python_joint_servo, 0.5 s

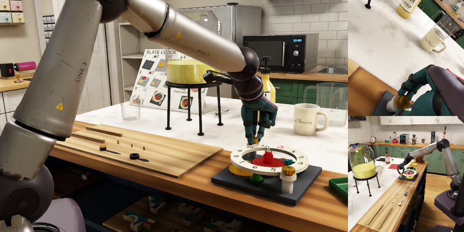R joints -21 29 -3 85 25 33 -38, 605 238 71, -1 0 -100, 78 63 -1, 19, tips 14 28 124, 24 62 126, 6 62 125, -10 40 58, -21 40 52. Torso joints 613. Base. Camera 187 -543 359, 24 94 -25, 97 -26 -3
arm.servo_j([-0.361, 0.514, -0.057, 1.479, 0.442, 0.584, -0.656])
arm.gripper.move(0.019)
arm.move_thumb(0.014, 0.028, 0.124)
arm.move_index(0.024, 0.062, 0.126)
arm.move_middle(0.006, 0.062, 0.125)
arm.move_ring(-0.010, 0.040, 0.058)
arm.move_little(-0.021, 0.040, 0.052)
torso.move(0.613)
base.move(0.000, 0.000, 0.000)

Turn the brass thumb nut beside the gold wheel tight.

arm.servo_j([-1.098, 0.701, -0.881, 1.442, 0.134, 0.705, 0.693])
arm.gripper.move(0.004)
arm.move_thumb(0.017, 0.043, 0.120)
arm.move_index(0.022, 0.053, 0.123)
arm.move_middle(0.006, 0.056, 0.123)
arm.move_ring(-0.011, 0.042, 0.057)
arm.move_little(-0.021, 0.041, 0.051)
torso.move(0.614)
